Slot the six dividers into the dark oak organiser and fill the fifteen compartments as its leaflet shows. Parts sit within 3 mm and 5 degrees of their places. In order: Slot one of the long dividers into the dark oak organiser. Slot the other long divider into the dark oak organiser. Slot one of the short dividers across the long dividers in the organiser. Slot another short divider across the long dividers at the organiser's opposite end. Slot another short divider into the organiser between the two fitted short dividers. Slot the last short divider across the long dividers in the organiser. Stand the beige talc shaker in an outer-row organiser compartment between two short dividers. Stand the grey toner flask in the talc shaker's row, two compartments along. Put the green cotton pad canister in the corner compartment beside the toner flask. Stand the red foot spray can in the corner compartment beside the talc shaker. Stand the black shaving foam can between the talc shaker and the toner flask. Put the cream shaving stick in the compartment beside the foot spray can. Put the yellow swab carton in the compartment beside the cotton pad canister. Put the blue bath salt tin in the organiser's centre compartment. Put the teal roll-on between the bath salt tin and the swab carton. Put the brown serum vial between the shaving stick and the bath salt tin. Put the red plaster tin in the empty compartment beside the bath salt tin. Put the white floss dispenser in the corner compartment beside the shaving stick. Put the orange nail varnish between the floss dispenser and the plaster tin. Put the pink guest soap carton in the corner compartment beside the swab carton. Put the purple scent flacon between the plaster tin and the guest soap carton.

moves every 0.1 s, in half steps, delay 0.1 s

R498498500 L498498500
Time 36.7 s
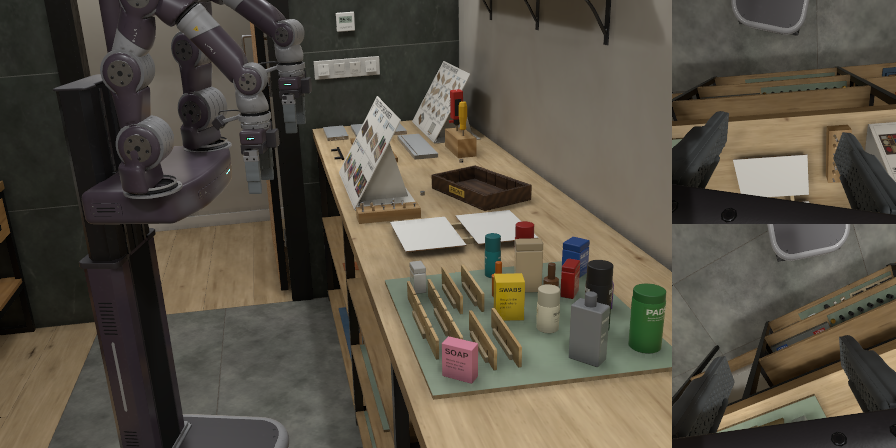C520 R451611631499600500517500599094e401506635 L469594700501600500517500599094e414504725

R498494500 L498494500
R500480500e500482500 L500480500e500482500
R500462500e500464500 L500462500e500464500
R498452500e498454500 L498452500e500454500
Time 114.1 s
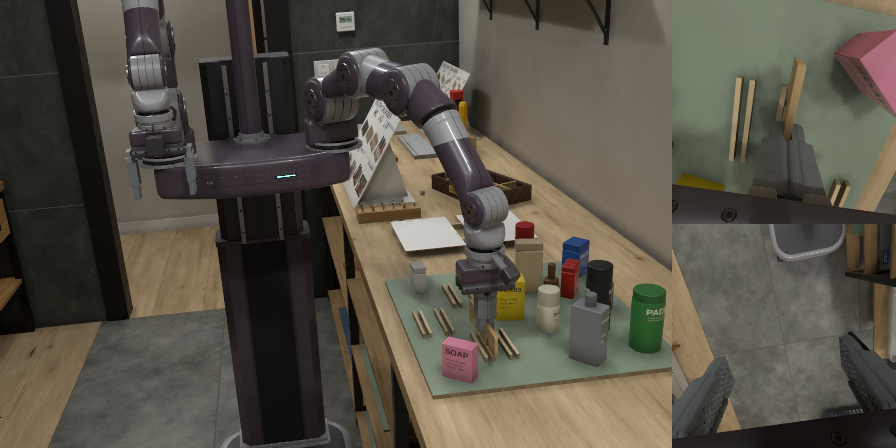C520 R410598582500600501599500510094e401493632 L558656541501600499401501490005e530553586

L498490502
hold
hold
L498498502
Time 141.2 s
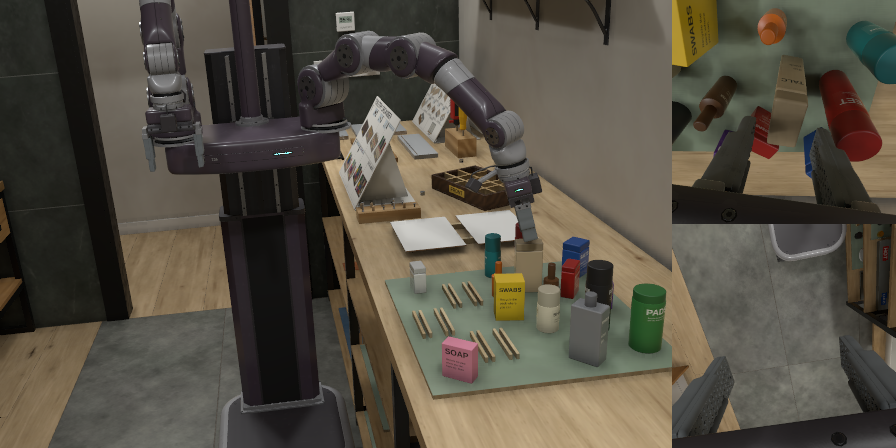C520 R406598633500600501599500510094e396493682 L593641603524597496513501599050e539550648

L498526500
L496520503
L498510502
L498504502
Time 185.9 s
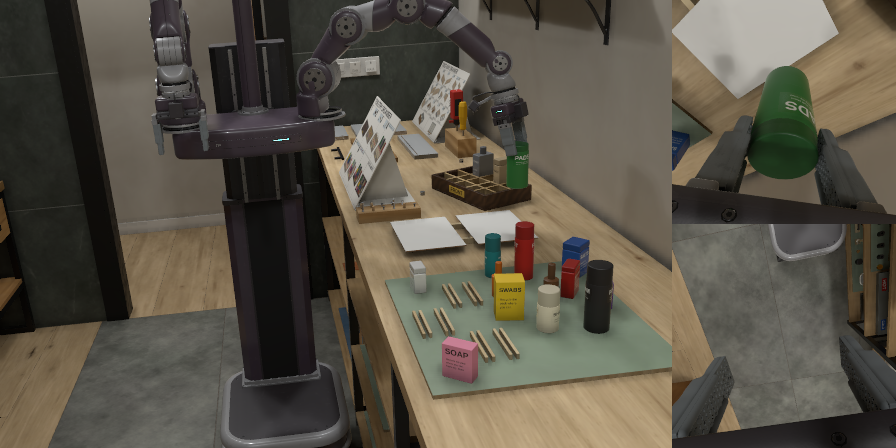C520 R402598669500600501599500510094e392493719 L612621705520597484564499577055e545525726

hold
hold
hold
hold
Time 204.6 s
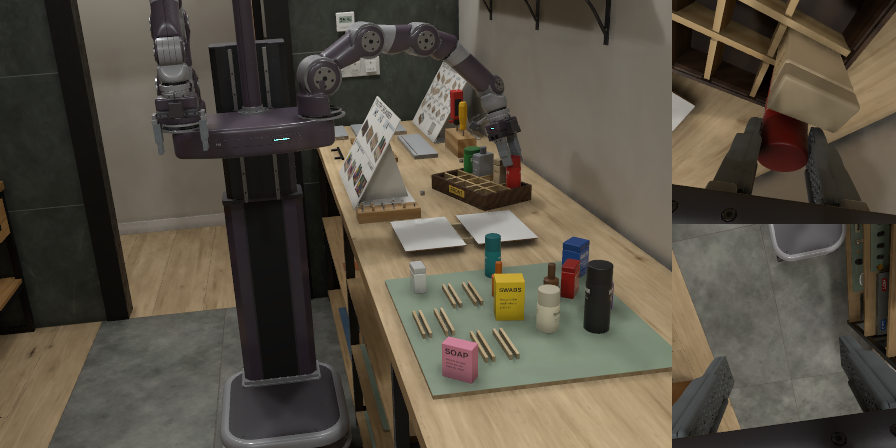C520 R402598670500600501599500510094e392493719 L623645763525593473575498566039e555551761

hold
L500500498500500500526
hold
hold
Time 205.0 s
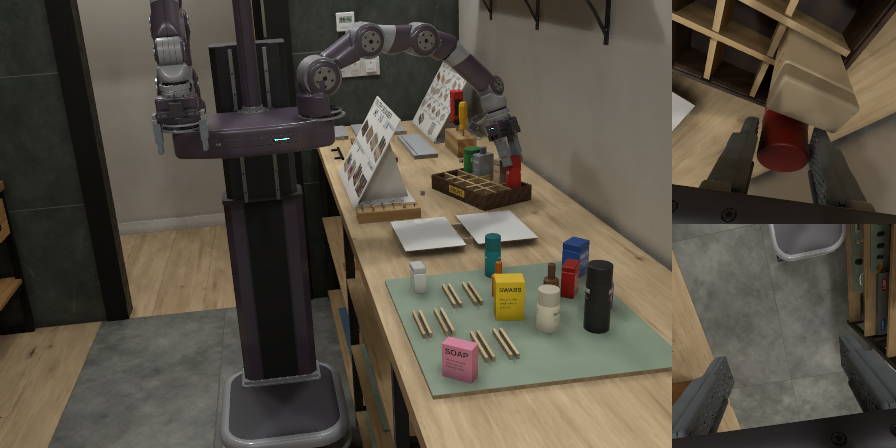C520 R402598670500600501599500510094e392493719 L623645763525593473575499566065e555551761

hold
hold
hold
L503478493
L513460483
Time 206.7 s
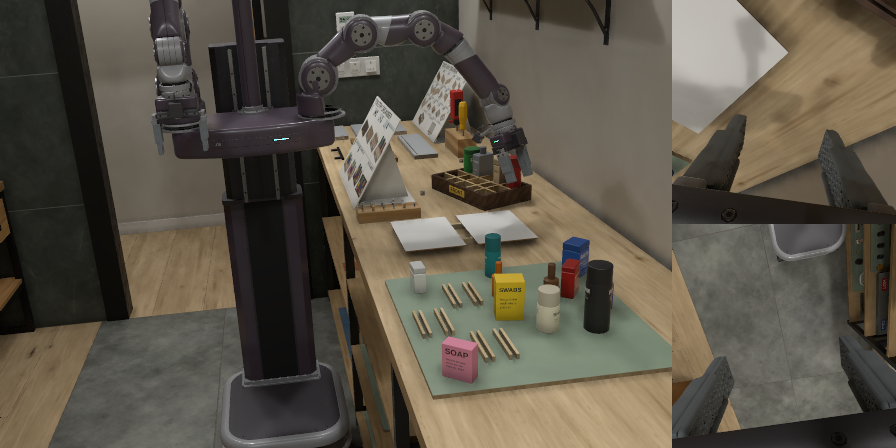C520 R402598670500600501599500510094e392493719 L618645722526593473575498566065e555542738

hold
hold
hold
hold
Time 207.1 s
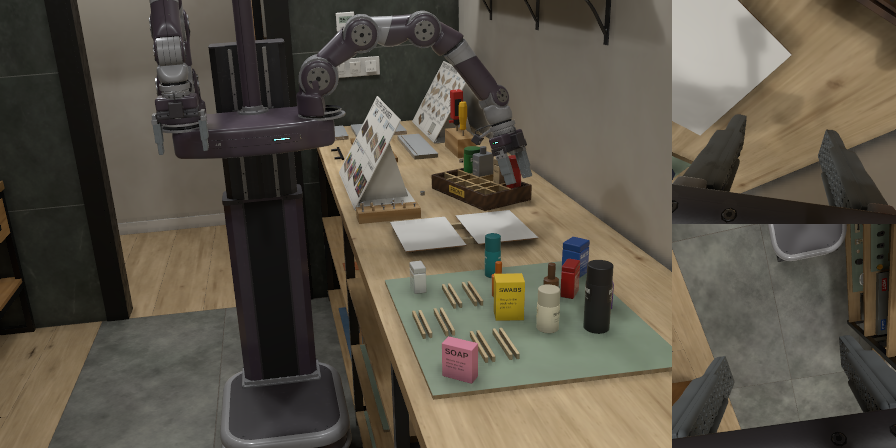C520 R402598670500600501600500510094e392493719 L618645722525593473575499566065e555542738

B503500500
B511500500
B523500500
B535500500
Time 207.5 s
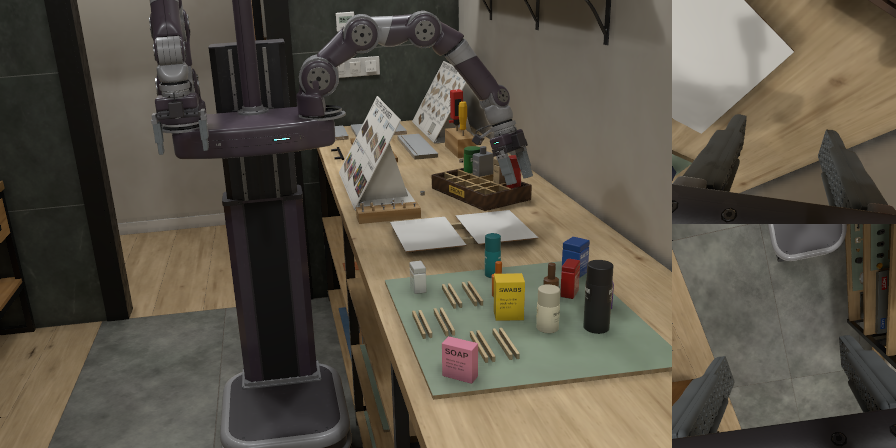C520 R403598667500600500599500510094e393493714 L618645719526593472575499566065e555542733

B546500500
B554500500
B560500500
B564501500
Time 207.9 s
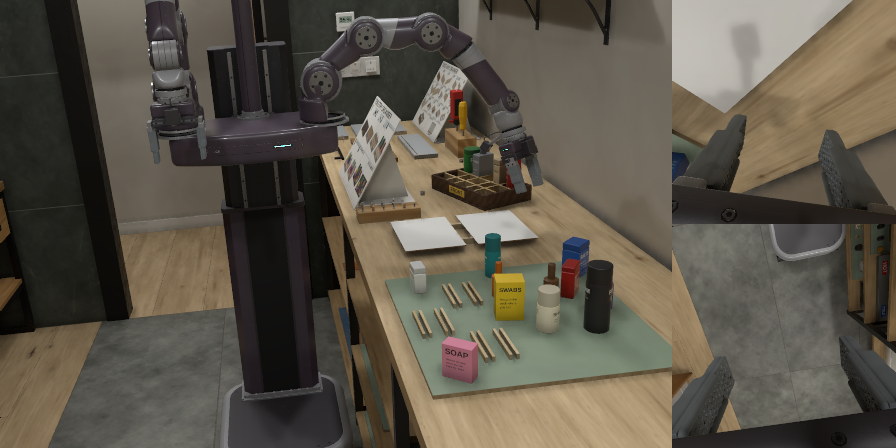C520 R405598643500600501600500510094e395494692 L621645695525593473575499566065e558542711

B566501499
B565500499
B562500500
B555500500
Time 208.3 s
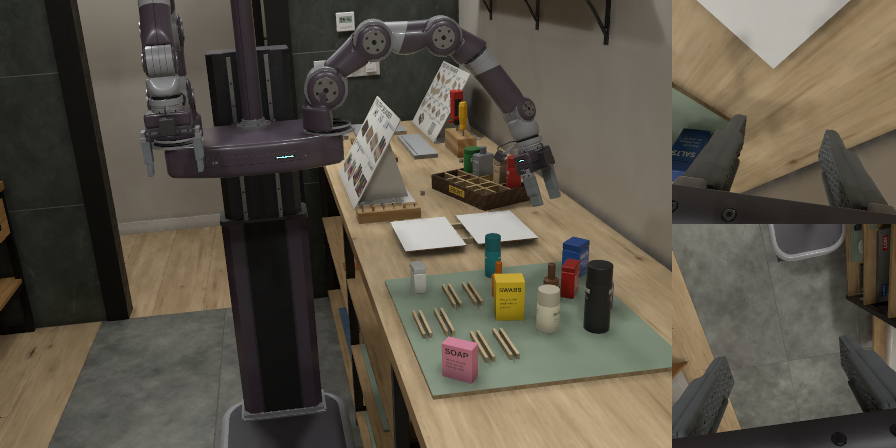C520 R408598615500600501600500510094e398493665 L624646667525593473575498566065e560542684

B547500500
B538500500
B526500500
B513500500
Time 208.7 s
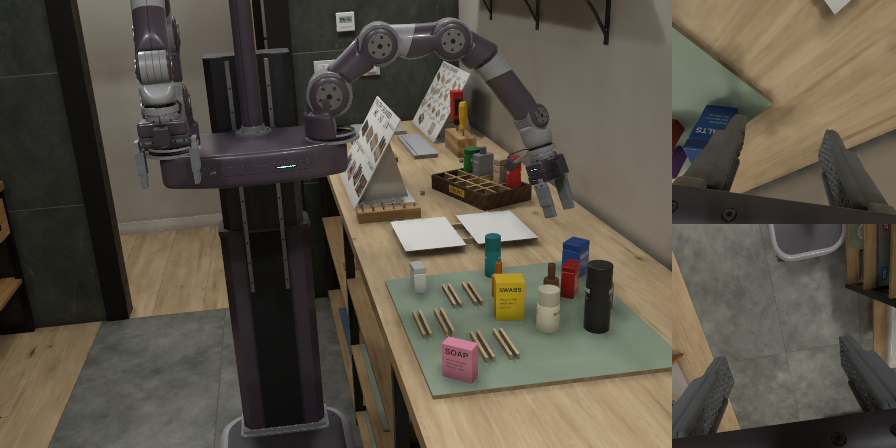C520 R410598599500600501600500510094e400493649 L625646651525593473575498566065e562542668

hold
hold
hold
hold
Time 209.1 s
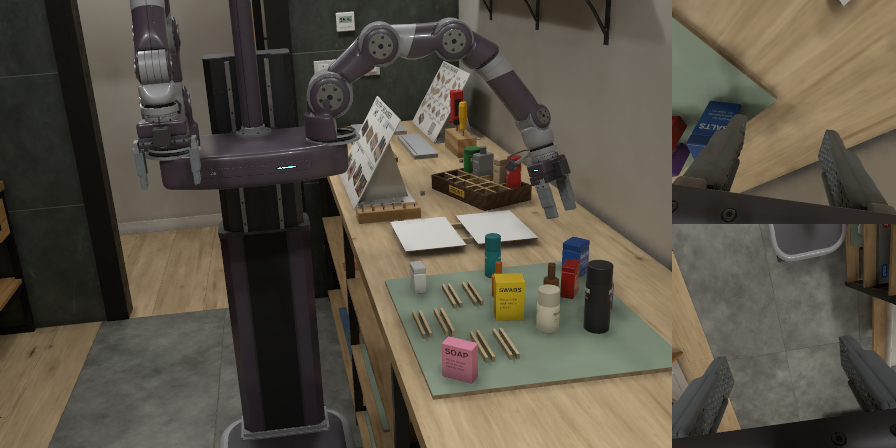C520 R410598599500600501600500510094e400493648 L625645651525593473575499566065e562542667

hold
hold
hold
hold
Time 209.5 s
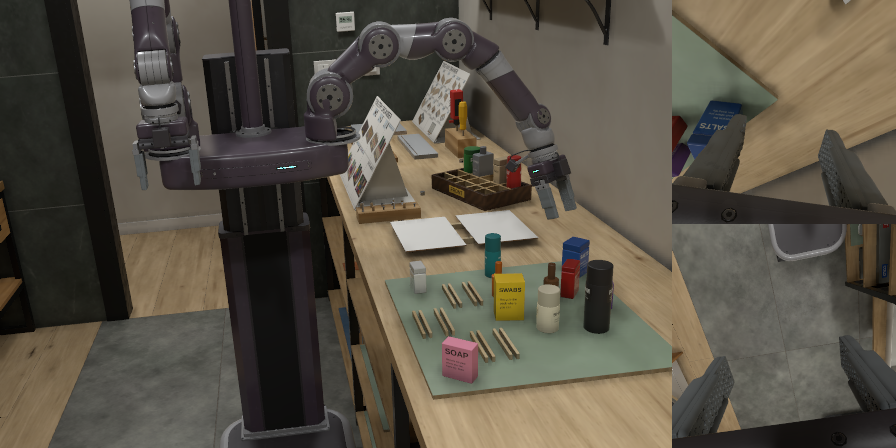C520 R410598598500600501600500510094e400493648 L625645650525593473576498566065e562542667

L503478483500498498500
L511458459498494498500
L517454430498488498500
L521464408495484497500
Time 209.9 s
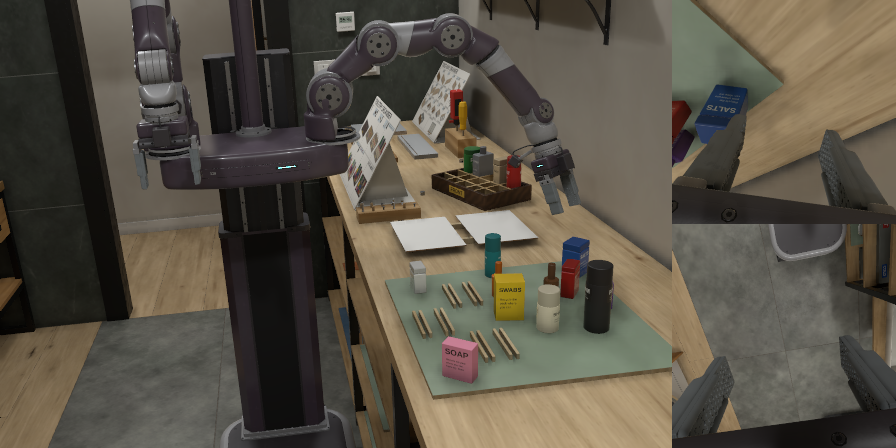C520 R410598599500600501600500510094e400493648 L628639642528592473572499569065e561539662

L521472396495482495500
L517476395495480495500
L510476394495476493500
L505476395492476491500
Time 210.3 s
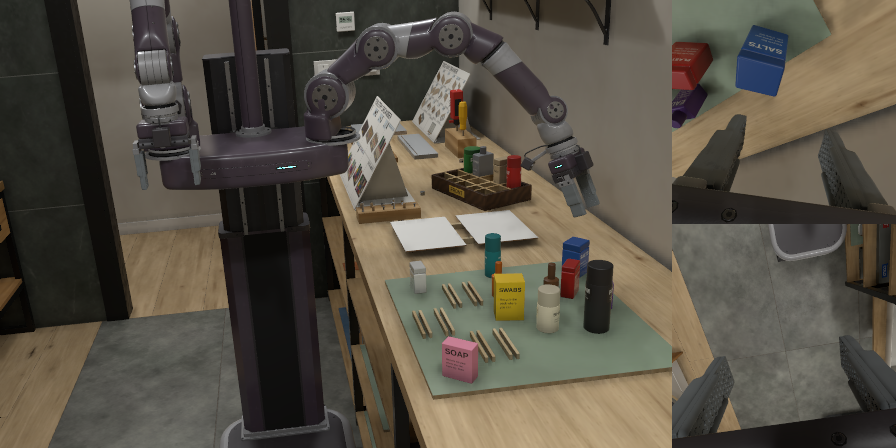C520 R410598598500600501600500510094e400493648 L632634620535590475561499579065e560538649

L498474394492476491500
L492476396494474491500
L486476397494474491500
L483474397494474491500
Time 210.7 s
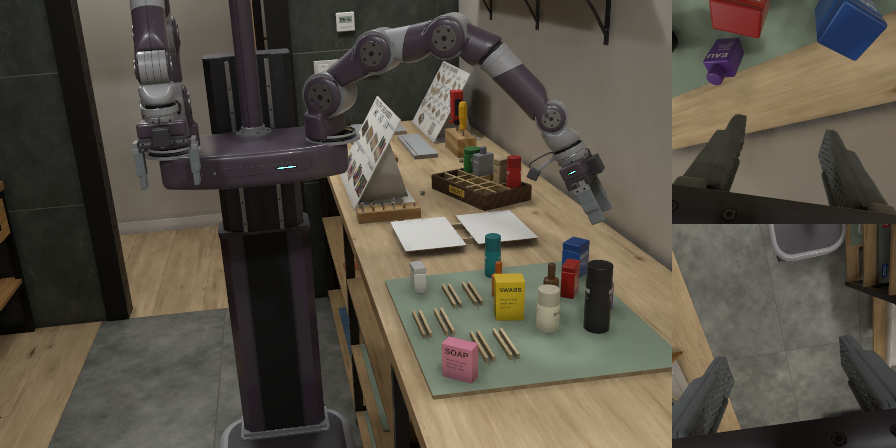C520 R410598598500600501600500510094e400493648 L631629597545587478545499589065e556537635

L475476401495474493500
L469476402496476491500
L462478405496476491500
L458482406496478491500
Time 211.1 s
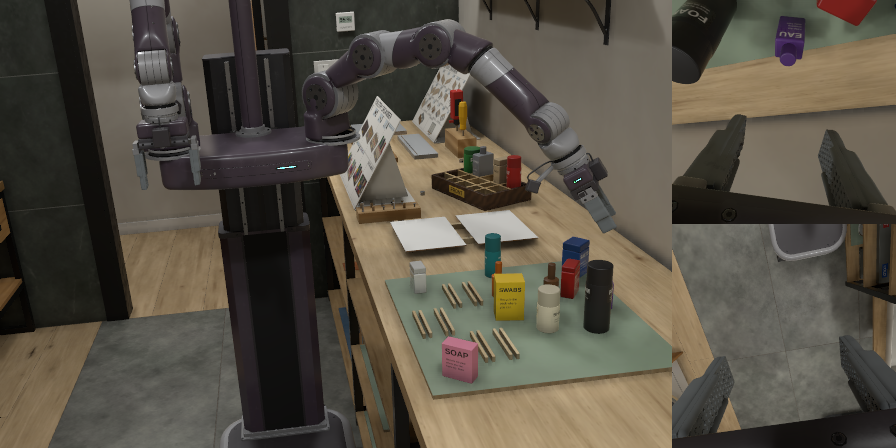C520 R410598598500600501600500510094e400493648 L625625576553583485529499596065e548541622

L455494413497480493500
L457504423497484494500
L465516446499490496500
L476522468499494496500
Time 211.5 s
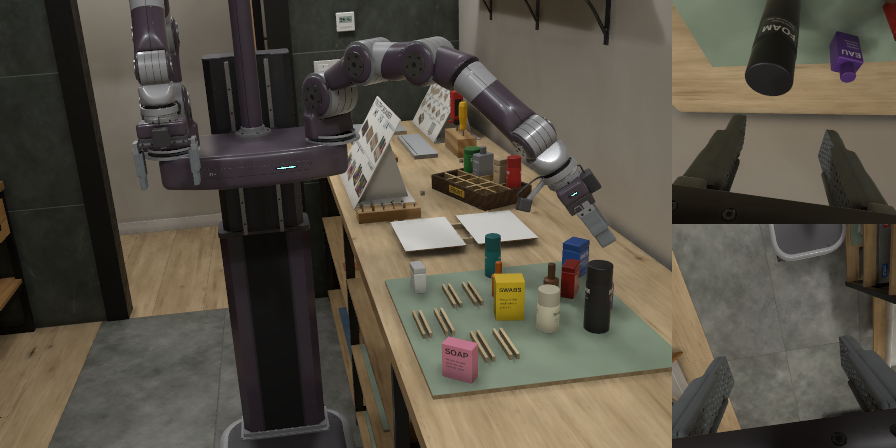C520 R410598598500600501600500510094e400493648 L617626559558581490517500599065e542549611

L487514486
hold
hold
hold
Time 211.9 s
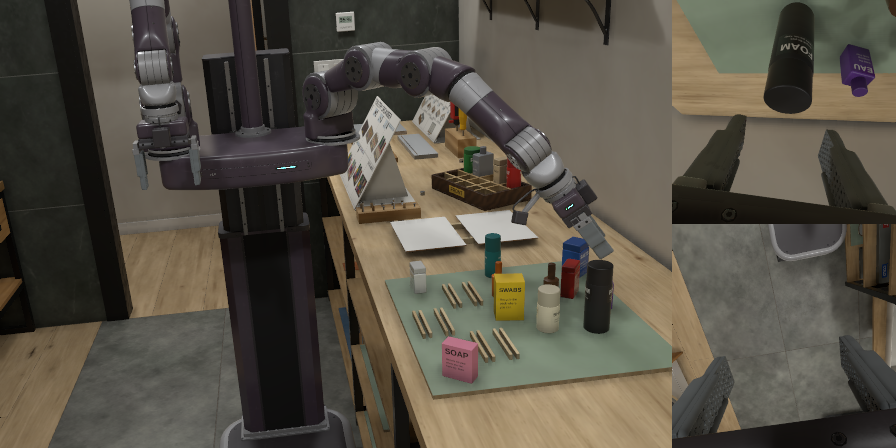C520 R410598598500600501600500510094e400493648 L615628557559580491516500599065e541551610

L498498502
hold
hold
L499496504
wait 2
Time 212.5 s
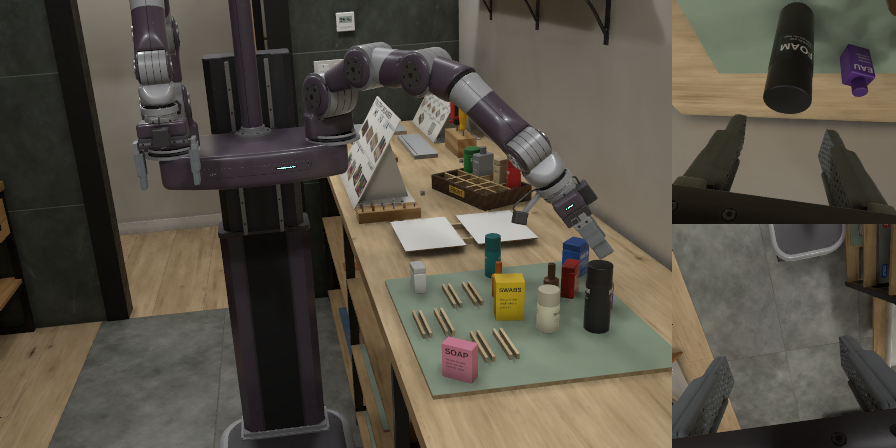C520 R410598598500600501600500510094e400493648 L615628558559580491516500599065e541551610

L496498503
hold
L496504501
L496516499
L496528499498500502500
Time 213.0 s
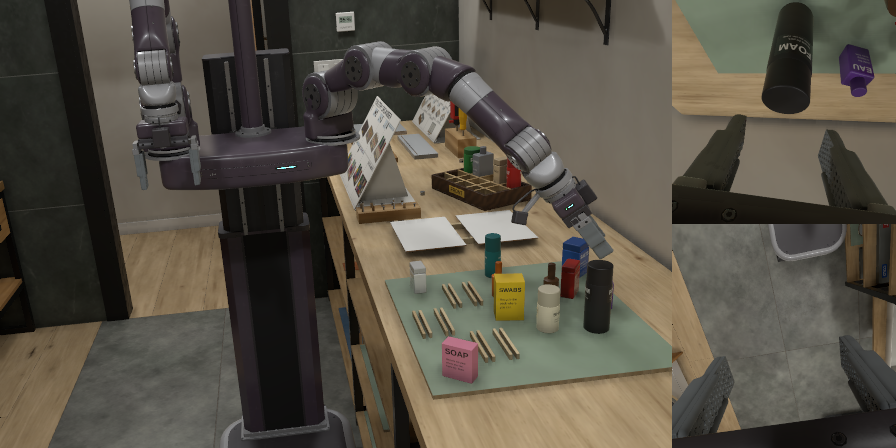C520 R410598598500600501600500510094e400493648 L615629557559580491516500599065e541552610

L496536499
L496536501
L496534503
L496526503
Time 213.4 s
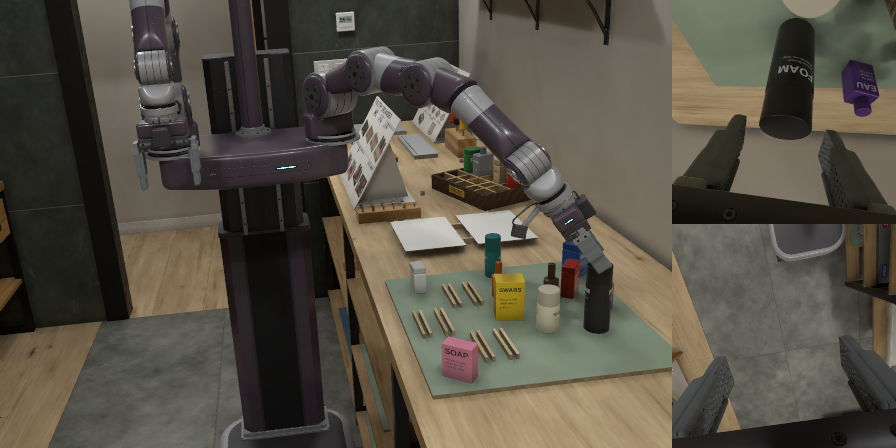C520 R410598598500600501600500510094e400493648 L615637557558581490516500599065e541558609

L498518502
L498510502
hold
hold
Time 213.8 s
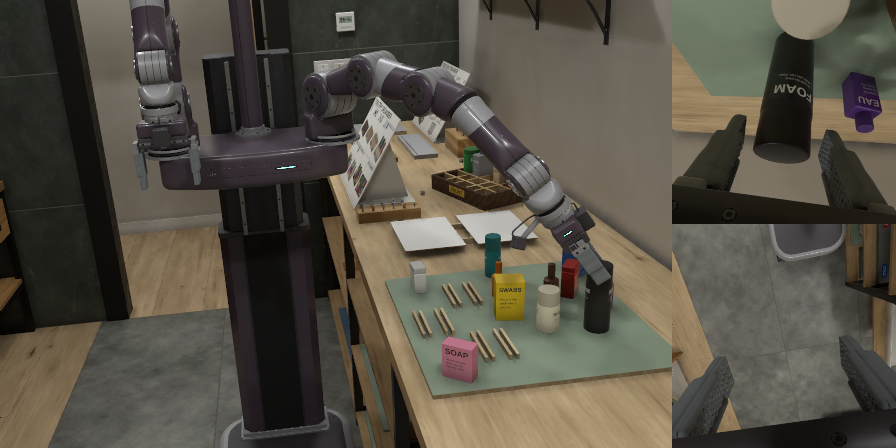C520 R410598598500600501600500510094e400493648 L615641557558581490516501599065e542561609

L496496501
hold
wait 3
L496496503
hold
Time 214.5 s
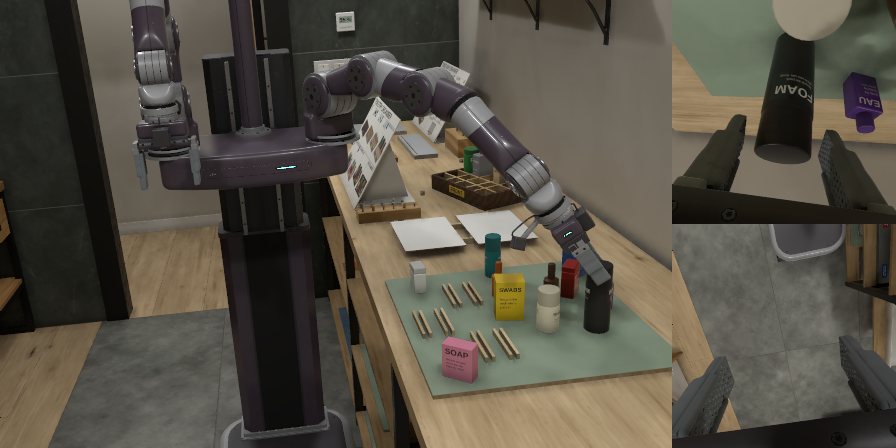C520 R410598598500600501600500510094e400493648 L615641557558581490516501599065e542561609

hold
hold
L498496502500500500477
hold
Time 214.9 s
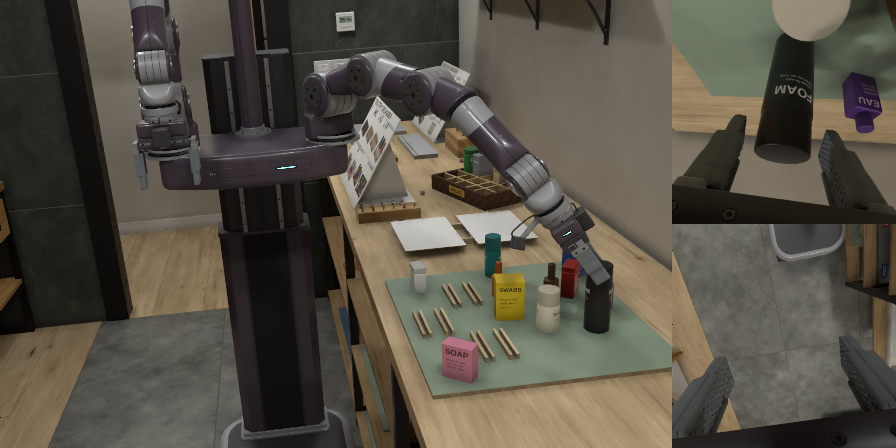C520 R410598598500600501600500510094e400493648 L615641557558581490516501599045e542560609

hold
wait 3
L500468508500500500504
L501436516
L505404536500496498500
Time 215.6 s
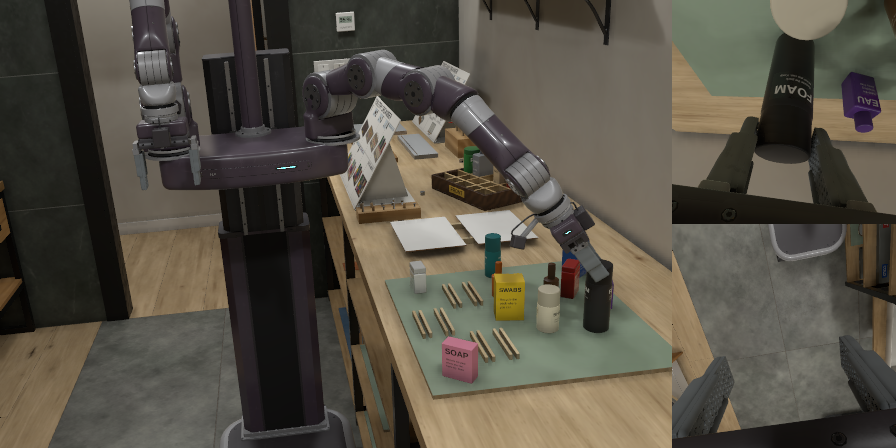C520 R410598598500600501600500510094e400493648 L615637558558581490516501599045e541555610

L508388555500490498500
L511392567500488500500
L514410575500486502500
L518440586502484500500
